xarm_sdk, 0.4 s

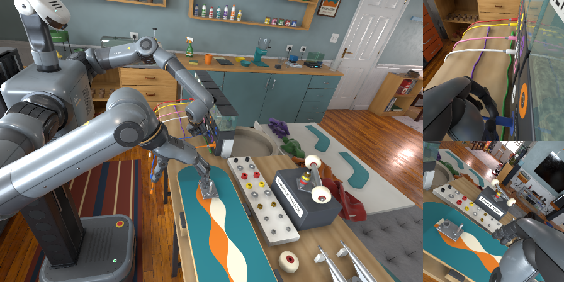R 446 -420 1174, 0 0 -100, 100 0 0, 96, tips 17 -13 122, 29 106 123, 6 107 125, -18 107 121. L 616 64 977, 56 3 -83, 50 -81 31, 0, tips 15 -38 107, 24 -54 111, 6 -45 63, -14 -43 56. Base. Camera 393 -826 1570, 24 79 -56, 97 -21 12
right.set_servo_cartesian([445.5, -420.3, 1174.2, -179.8, 0.3, 90.0])
right.set_gripper_position(850)
right.move_thumb(16.8, -12.7, 121.9)
right.move_index(29.1, 106.0, 123.5)
right.move_middle(5.6, 107.0, 124.6)
right.move_ring(-18.0, 106.8, 121.1)
left.set_servo_cartesian([615.8, 63.6, 976.5, 159.2, -28.0, 41.7])
left.set_gripper_position(0)
left.move_thumb(14.6, -38.5, 106.9)
left.move_index(24.5, -53.7, 111.0)
left.move_middle(5.6, -45.3, 62.8)
left.move_ring(-13.6, -42.9, 56.4)
base.move(0.0, 0.0, 0.0)

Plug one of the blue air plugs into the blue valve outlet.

right.set_servo_cartesian([444.6, -421.1, 1174.3, -179.8, 0.2, 89.9])
left.set_servo_cartesian([613.1, 62.1, 984.5, 159.1, -28.2, 41.6])
left.set_gripper_position(41)
left.move_thumb(17.6, -29.5, 107.9)
left.move_index(25.5, -62.9, 108.9)
left.move_middle(5.6, -44.9, 72.1)
left.move_ring(-13.5, -39.5, 63.9)
